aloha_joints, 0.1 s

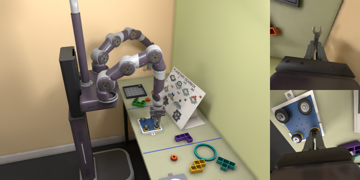R joints 9 54 2 124 42 1 46, 369 -237 56, -1 1 -100, 99 -13 -1, 12. L joints 30 56 18 57 0 49 -26, 513 445 120, -1 0 -100, -6 100 0, 13. Torso joints 772. Base. Camera -23 -1350 1040, 18 83 -52, 97 -23 -2
[0.516, 0.973, 0.313, 1.002, 0.002, 0.859, -0.454, 0.14, 0.163, 0.935, 0.038, 2.169, 0.731, 0.012, 0.806, 0.13, 0.772, 0.000, 0.000, 0.000]

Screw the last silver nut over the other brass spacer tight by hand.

[0.516, 0.973, 0.313, 1.002, 0.002, 0.859, -0.454, 0.00, 0.161, 0.963, -0.012, 2.195, 0.947, 0.003, 1.029, 0.00, 0.772, 0.000, 0.000, 0.000]
